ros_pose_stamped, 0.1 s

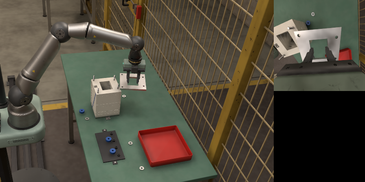R 607 -42 235, 1 0 -100, 97 -26 1, 40. Base. Camera 101 -1395 1281, 29 74 -61, 95 -30 10
pose: {position: {x: 0.6074, y: -0.0422, z: 0.2349}, orientation: {x: 0.793, y: 0.610, z: 0.002, w: 0.003}}
gripper: {position: 0.0401}
base: {forward: 0.0000, left: 0.0000, turn_left: 0.000}

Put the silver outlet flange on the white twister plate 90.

pose: {position: {x: 0.5619, y: -0.0203, z: 0.2439}, orientation: {x: 0.762, y: 0.647, z: 0.000, w: 0.000}}
gripper: {position: 0.0508}
